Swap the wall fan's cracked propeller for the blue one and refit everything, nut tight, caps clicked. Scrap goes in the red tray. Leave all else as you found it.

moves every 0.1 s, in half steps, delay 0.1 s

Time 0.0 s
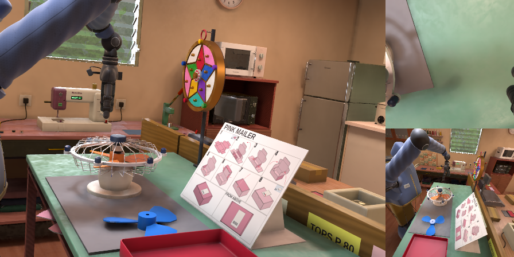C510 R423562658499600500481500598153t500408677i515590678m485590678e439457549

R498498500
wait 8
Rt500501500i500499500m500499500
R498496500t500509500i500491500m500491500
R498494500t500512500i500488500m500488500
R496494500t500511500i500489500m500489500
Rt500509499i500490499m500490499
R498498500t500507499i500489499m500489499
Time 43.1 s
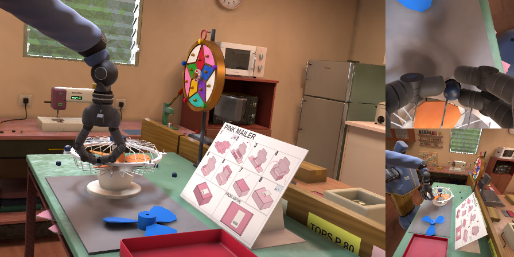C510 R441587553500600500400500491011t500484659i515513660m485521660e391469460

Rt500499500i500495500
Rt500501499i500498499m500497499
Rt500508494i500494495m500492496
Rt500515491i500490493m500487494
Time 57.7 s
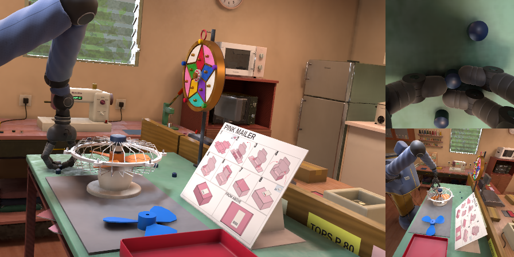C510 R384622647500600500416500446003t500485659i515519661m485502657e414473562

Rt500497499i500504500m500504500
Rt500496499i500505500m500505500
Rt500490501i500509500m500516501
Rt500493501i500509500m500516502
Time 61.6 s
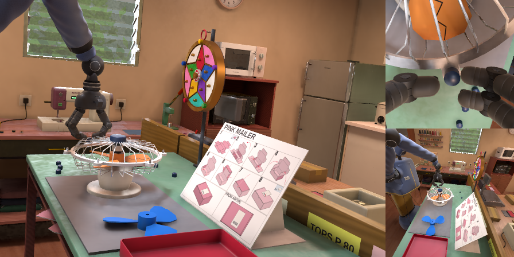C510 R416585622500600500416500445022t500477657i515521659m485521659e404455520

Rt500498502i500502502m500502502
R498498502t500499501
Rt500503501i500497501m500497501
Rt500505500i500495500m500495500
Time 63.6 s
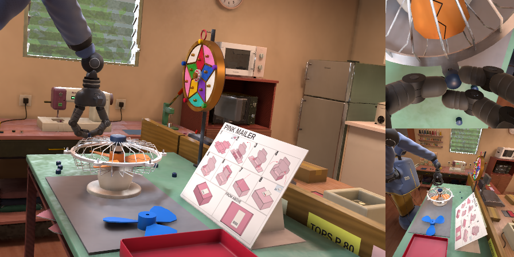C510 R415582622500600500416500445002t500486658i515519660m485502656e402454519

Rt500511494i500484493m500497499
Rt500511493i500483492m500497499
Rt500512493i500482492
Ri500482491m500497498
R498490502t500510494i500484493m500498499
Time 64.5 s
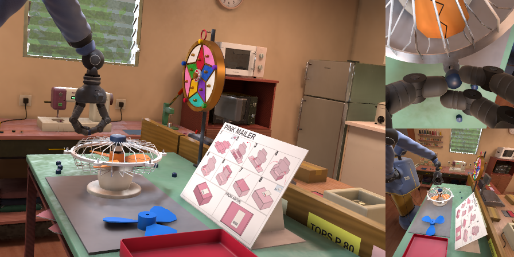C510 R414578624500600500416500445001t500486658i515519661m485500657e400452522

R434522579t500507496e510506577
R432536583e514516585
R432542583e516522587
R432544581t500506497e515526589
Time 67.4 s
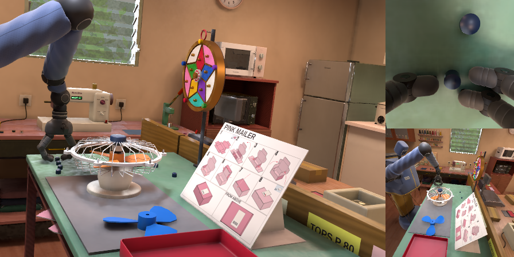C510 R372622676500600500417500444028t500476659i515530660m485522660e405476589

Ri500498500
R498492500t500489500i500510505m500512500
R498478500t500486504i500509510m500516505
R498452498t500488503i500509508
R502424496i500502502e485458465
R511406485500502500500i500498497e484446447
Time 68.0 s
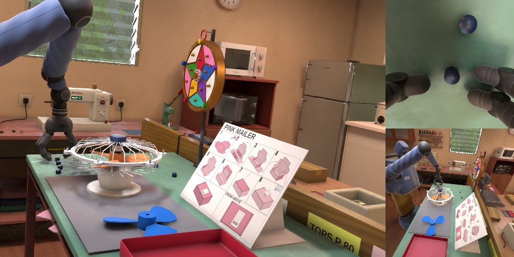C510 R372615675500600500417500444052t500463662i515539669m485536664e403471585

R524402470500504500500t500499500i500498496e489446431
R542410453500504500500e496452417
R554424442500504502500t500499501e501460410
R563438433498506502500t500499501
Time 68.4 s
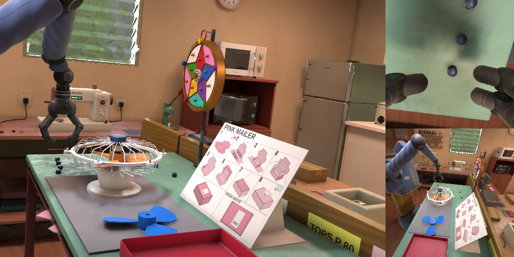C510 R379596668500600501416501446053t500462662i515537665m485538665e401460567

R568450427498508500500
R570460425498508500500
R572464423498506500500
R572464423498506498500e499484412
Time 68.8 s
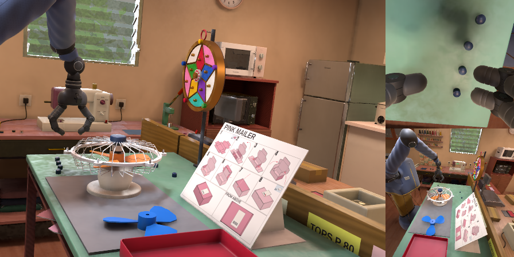C510 R394586652499600501413500451054t500461663i515537664m485538665e403456547

R570464423498508498500e494484415
R570466423498508500500e494488417
R572466423498506500500e492490421
R572466423498506500500e490492425
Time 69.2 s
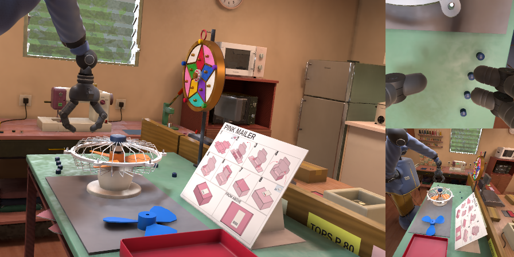C510 R407579637500600501411500455054t500461663i515537664m485538665e402453532

R572464425498506498500e489494429
R572464423498508498500e487494431
R570464423498508498500e485494437
R570466423498506498500e484496441
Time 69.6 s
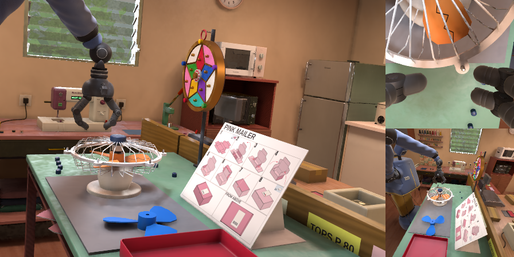C510 R423572620499600501409500459054t500461663i515537664m485538665e399452516

R572466425498506498500e486496447
R570474425498508500500e489500453
R568482429498508500500e493504459
R552496444e498508470
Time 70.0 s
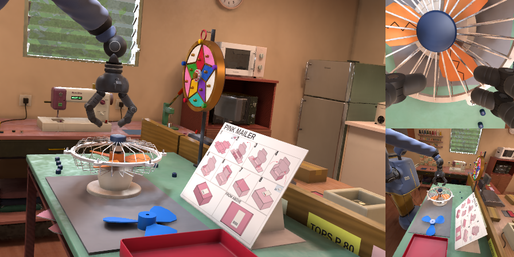C510 R441566601499600501407499465054t500461663i515537664m485538665e396452501

R533508466498502498500e505510482
R513512485498502498500e508508495
hold
hold
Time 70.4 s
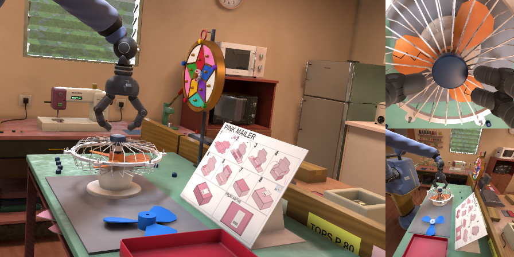C510 R447567594499600500406500466054t500461663i515537664m485538665e396453498

R496498502
hold
R498504502
R500512502
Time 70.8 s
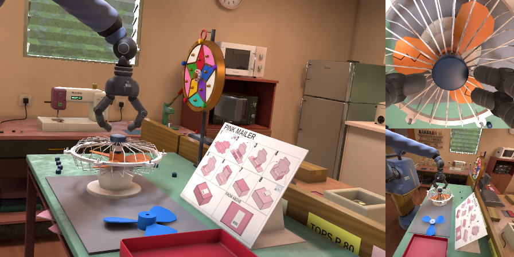C510 R447568594500600500406500466054t500461663i515537664m485538665e396453498

R500522502
R498532502
R496532502
R496524502
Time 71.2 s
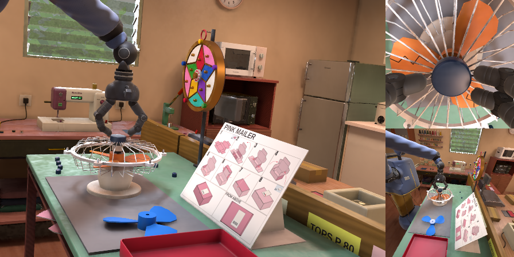C510 R447574594500600500406500466054t500461663i515537664m485538665e400456498

R498512502t500505495i500495495m500495495
R498506502t500505496i500495496
R498506502m500495496
R498502502t500499501i500497499m500496499
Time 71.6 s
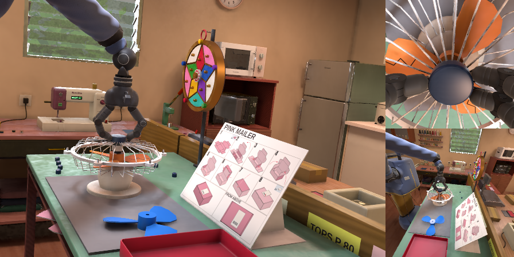C510 R447576594500600500406500466047t500465660i515534661m485534661e401457498

Rt500499502i500499499m500499499
Rt500503501i500497498m500497498
Rt500508500i500495498m500494498
Rt500508499i500494498m500494498
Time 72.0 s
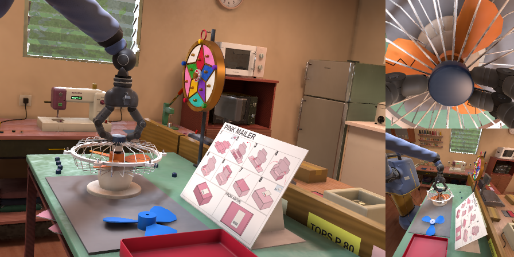C510 R447576594500600500406500466046t500465660i515533660m485533660e401457498

Rt500508497i500491498m500490498
Rt500508496
hold
R498496502
R498490502
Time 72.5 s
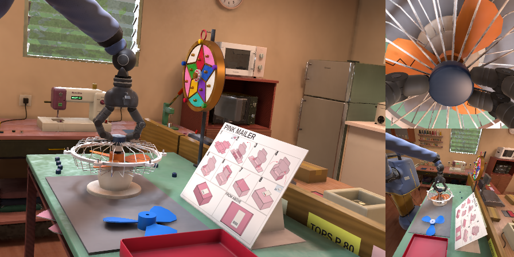C510 R447577594500600500406500466043t500466659i515532660m485532660e401457498

R498482502
R498474502
R498472502e488488501
R498474502
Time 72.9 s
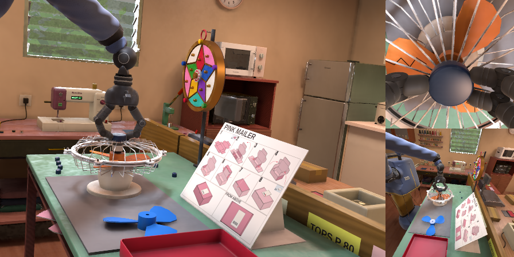C510 R447575594500600500406500466043t500466659i515531660m485532661e400456498

R498478504
R498486502
R498492502
hold
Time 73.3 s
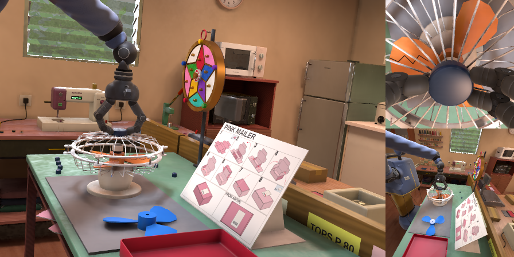C510 R447571594500600500406500466043t500466659i515531660m485532661e398454498

hold
R496480502
R496462502
R495434508500502500500
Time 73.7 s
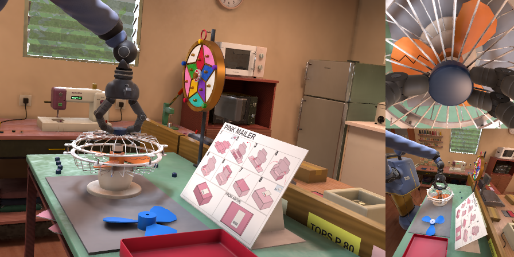C510 R447568594500600500406500466043t500466659i515531660m485532661e396453498

R493418519500506500500
R484430553500516500500e485474543
R473456586498528500500e501484570
R468480608498534500500e518498582
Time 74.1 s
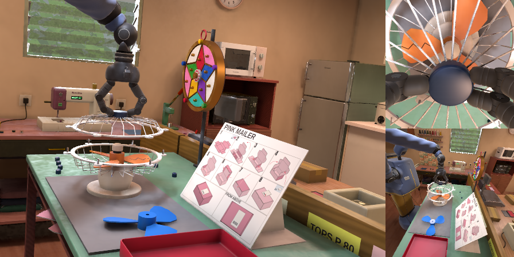C510 R445556601500600501403500474043t500466659i515531660m485532661e393449502

R468496612500536500500e526508582
R468502608500536500500e526514580
R466506606500536500500e526518582
R466506608502536498500e524518584
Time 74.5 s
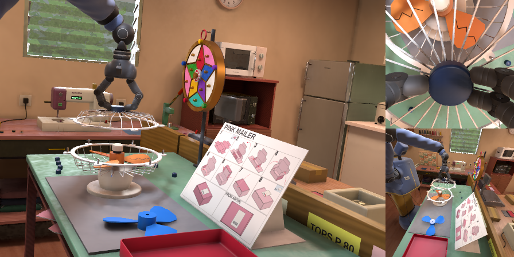C510 R438556627500600499400500504043t500466659i515531661m485532661e398450525

R466508610502536498500e522520586
R466508610502536500500e519522590
R468508610502536500500e515526593
R468508608502536500500e511526593
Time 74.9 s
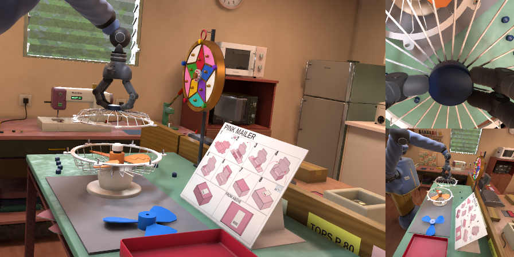C510 R433558647500600500404500528043t500466659i515531661m485532661e400452539

R468512606500536500500e509530595
R468520604500534498500e509534595
R468536600502532498500e511542591
R473556588502528500500e518552582
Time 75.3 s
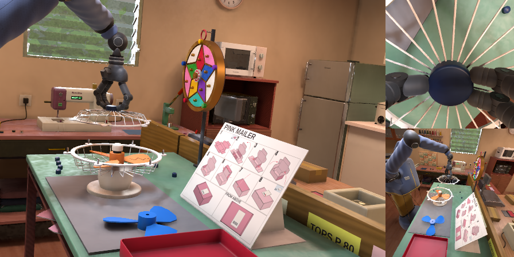C510 R426563670500600499414500551043t500466659i515531661m485532661e402458560

R479574571502524500500t500508497i500492497m500491496e525560570
R484590547502516500500e534564549
R490600525502508498500e540564531
R495606510e541564519
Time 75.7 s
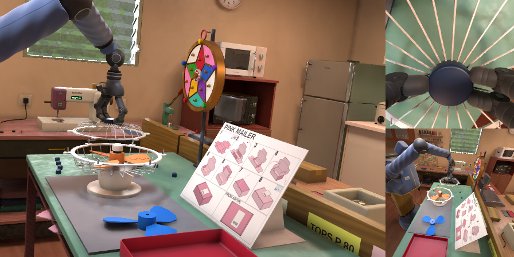C510 R423580684499600499423500564043t500466659i515531660m485532661e406469575

R498606500e539564513
R498598498e535560509
R498582496e529552508
R496556498e522538506
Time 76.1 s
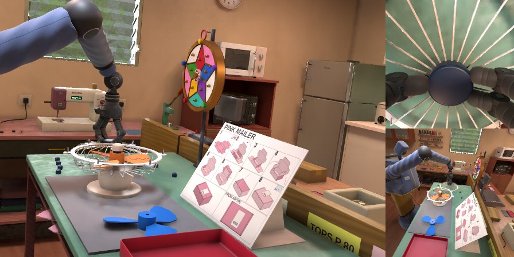C510 R423603684500600500424500565043t500466659i515531661m485531661e414482579

R496534498500500500500t500506498i500494497m500493497e514526505
R498516500t500502499i500498499m500498499e508516503
R498506500t500499500i500501500m500501500e504508502
Rt500498499i500502500m500502500
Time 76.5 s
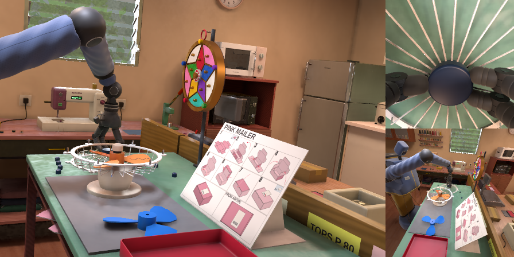C510 R422610684500600500424500565044t500465660i515531660m485532661e417488580

Rt500497500i500504500m500504500
R498496500t500497502i500505503m500505503
Rm500504503
Rt500499501m500502502
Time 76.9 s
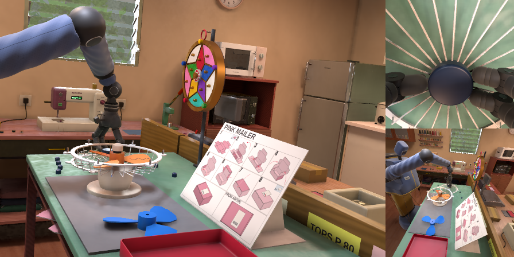C510 R422610684500600500424500565053t500461661i515537663m485536663e417487580

hold
R498498500
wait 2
R498484502m500501501
R498466500500502500500
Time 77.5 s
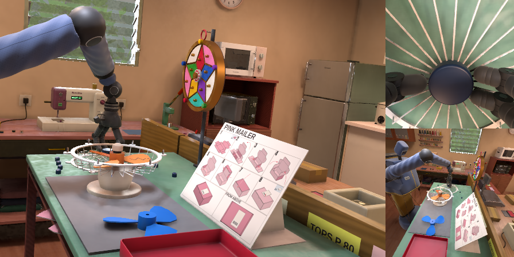C510 R422609684500600500424500565053t500462661i515537663m485537663e416487580

R501438492500506500500t500500501m500500501
R504420478500514500500i500499500m500499500
R510414453500530500500e496460446
R517422429500546500500t500505497i500495497m500496496e506466426
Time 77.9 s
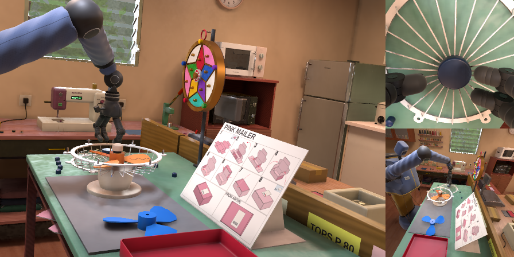C510 R423596681500600500429500570054t500461662i515537664m485537664e415482576

R523438411500558500500m500495496e504464414
R527454402500566500500i500496497e501462408
R526466398498568500500i500497499m500496499e503474404
R526472398498570502500e497472408
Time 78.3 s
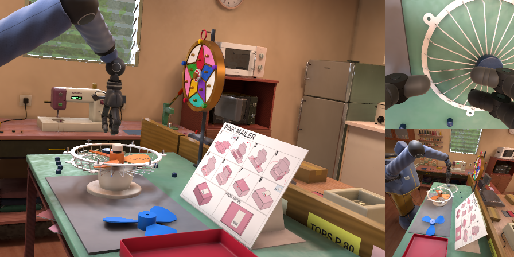C510 R429584662501600501466499594044t500466659i515533660m485533660e415473557

R526476396498570502500t500501500i500498500e499478406
R528476396498572500500t500502500e505492402
R526478396500572500500e497490404
R528478396498570500500e483480406
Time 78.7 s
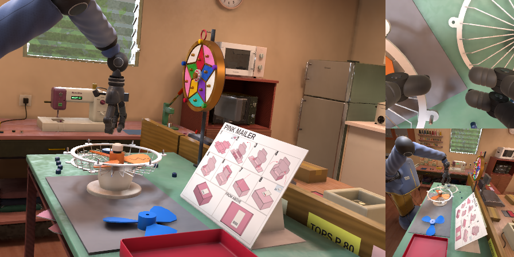C510 R434580639500600501518499598041t500467659i515531660m485530660e415469535

R526474396498570500500e485488409
R526476398498570500500e491500407
R528478396498572500500e477484412
R526482396498570502500e472484416
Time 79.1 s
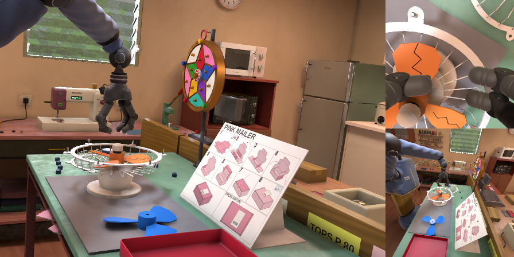C510 R441575616500600501564499577040t500468659i515530660m485530660e412466514

R521486405500566500500e482500418
R520492417500558500500e493516427
R516502441498540500500
R509508467498522500500
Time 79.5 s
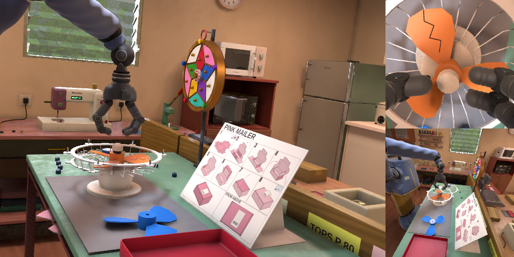C510 R446573596500600501592500540040t500468659i515530660m485530660e408465496

R501506490498510500500
hold
hold
hold
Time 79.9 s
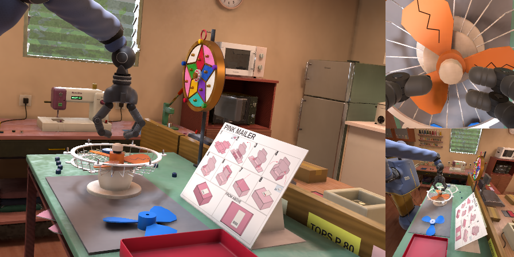C510 R446575594500600500594500533040t500468659i515530660m485530660e408467493

R498510502
R496522504
R496538504
R498544502e518522501
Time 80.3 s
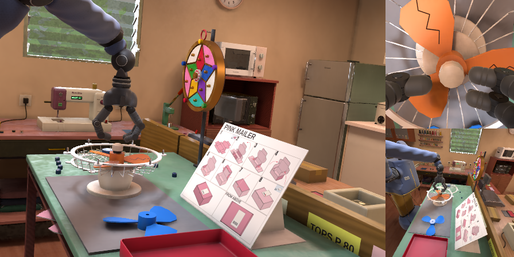C510 R446579594500600500594500533040t500468659i515530660m485530660e410470493

R498538502
R496524502t500504500i500496500m500496500
R496512502t500505500i500495500m500495500
Ri500495500m500495500
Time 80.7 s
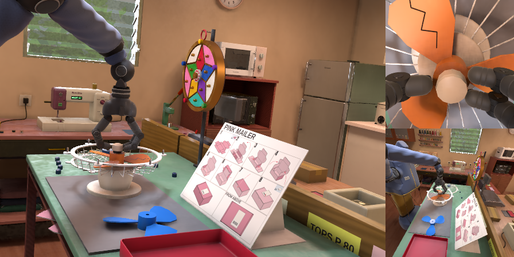C510 R446586594500600500594500534035t500471659i515528660m485527660e412472493

Rt500503500i500495500m500495500
Rt500502500i500495500m500495500
Rt500503500i500495500m500501500
Rt500501499i500498499m500498499
Rt500508495i500493496m500492496
Rt500511494i500490495m500488495
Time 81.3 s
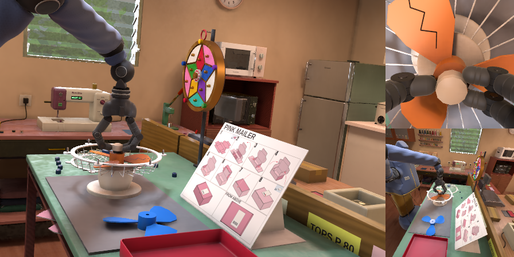C510 R446586594500600500594500534028t500474659i515523661m485525660e412472493

Rm500490495
Rt500511495i500489496m500489496
R498498500
R498500500500496500500t500512495m500488496
R498500500500474500500t500514494i500488495m500487495
